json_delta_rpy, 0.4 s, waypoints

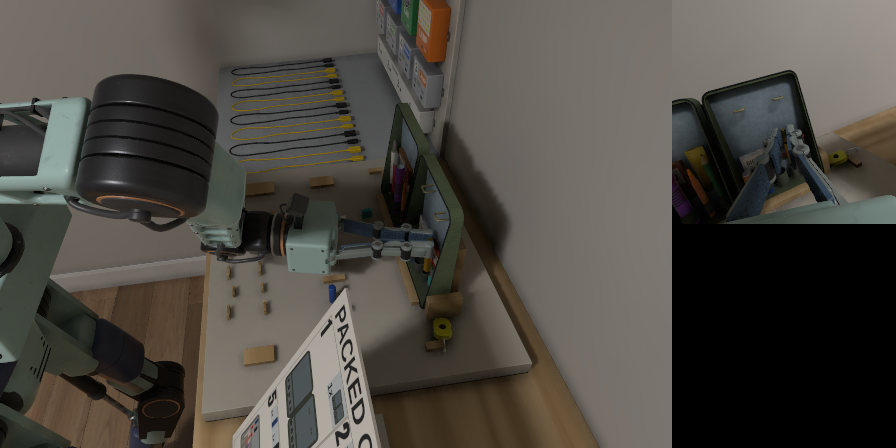R 620 -9 121, 97 -24 -3, -24 -97 -1, 9. Base. Camera 449 -481 618, 8 73 -68, 99 -15 -4

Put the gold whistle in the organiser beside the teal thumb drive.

{"arm": {"position": {"x": -0.6, "y": 0.6, "z": -8.3}, "rotation": {"roll": -0.1, "pitch": 0.0, "yaw": 0.0}, "grip": 0.05}, "base": {"forward": 0.0, "left": -0.1, "turn_left": 0.0}}
